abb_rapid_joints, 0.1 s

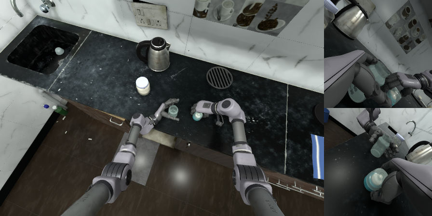R joints 18 16 58 -126 71 93, 501 -217 15, 0 0 -100, 38 92 0, 41, tips 15 22 124, 24 82 126, 5 72 125, -13 71 121, -33 71 110. L joints 16 -9 49 102 -50 -36, 511 -80 64, 2 -100 -6, -100 -1 -6, 96, tips 15 12 123, 26 -106 124, 5 -106 125, -16 -106 122, -40 -102 103. Torso joints 617. Base. Camera 216 2 844, 36 1 -93, 3 -100 0
T_ROB_R: MoveAbsJ [17.6,15.6,57.9,-126.4,70.9,93.1], vmax, fine, tool0;
T_ROB_R: g_MoveTo 40.6;
T_ROB_R: Set_thumb [15.0,21.6,123.9];
T_ROB_R: Set_index [23.7,82.4,125.5];
T_ROB_R: Set_middle [5.0,71.9,124.9];
T_ROB_R: Set_ring [-12.9,70.7,121.5];
T_ROB_R: Set_little [-33.1,71.2,109.8];
T_ROB_L: MoveAbsJ [16.1,-9.0,49.2,101.8,-50.2,-36.5], vmax, fine, tool0;
T_ROB_L: g_MoveTo 96.0;
T_ROB_L: Set_thumb [15.0,12.3,122.7];
T_ROB_L: Set_index [25.9,-105.5,124.4];
T_ROB_L: Set_middle [5.0,-106.2,124.9];
T_ROB_L: Set_ring [-16.1,-106.4,121.8];
T_ROB_L: Set_little [-39.8,-102.4,103.0];
Set_torso [616.7];
Set_base [0.0,0.0,0.0];

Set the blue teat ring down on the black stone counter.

T_ROB_R: MoveAbsJ [17.4,15.9,59.5,-126.6,71.8,94.3], vmax, fine, tool0;
T_ROB_R: g_MoveTo 44.4;
T_ROB_R: Set_thumb [15.0,18.6,123.9];
T_ROB_R: Set_index [23.7,85.4,125.5];
T_ROB_R: Set_middle [5.0,75.9,124.9];
T_ROB_R: Set_ring [-12.9,74.7,121.5];
T_ROB_R: Set_little [-34.1,75.2,109.8];
T_ROB_L: MoveAbsJ [13.2,-7.9,56.4,98.8,-50.4,-30.7], vmax, fine, tool0;
T_ROB_L: Set_thumb [14.6,12.6,122.8];
T_ROB_L: Set_index [26.2,-105.0,124.1];
T_ROB_L: Set_middle [5.0,-105.8,124.8];
T_ROB_L: Set_ring [-16.5,-106.6,122.0];
T_ROB_L: Set_little [-39.5,-102.6,103.1];
